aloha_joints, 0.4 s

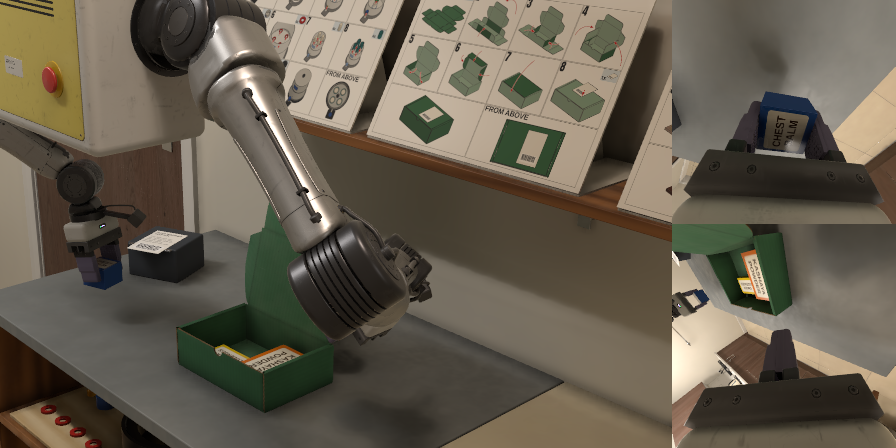R joints -21 55 -20 120 76 -56 19, 240 -253 176, -1 64 -77, 1 -77 -64, 0. L joints -20 67 -38 116 39 -45 -25, 197 357 98, 7 -19 -98, -95 -32 -1, 51. Torso joints 557. Base. Camera -735 -1294 855, 64 69 -34, 74 -68 1
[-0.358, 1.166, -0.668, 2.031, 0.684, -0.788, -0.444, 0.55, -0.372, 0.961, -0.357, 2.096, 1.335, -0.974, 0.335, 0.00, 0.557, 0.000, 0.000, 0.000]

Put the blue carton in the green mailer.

[-0.381, 1.012, -0.572, 2.149, 0.542, -1.011, -0.141, 0.44, -0.372, 0.961, -0.358, 2.095, 1.334, -0.974, 0.334, 0.00, 0.558, 0.000, 0.000, 0.000]
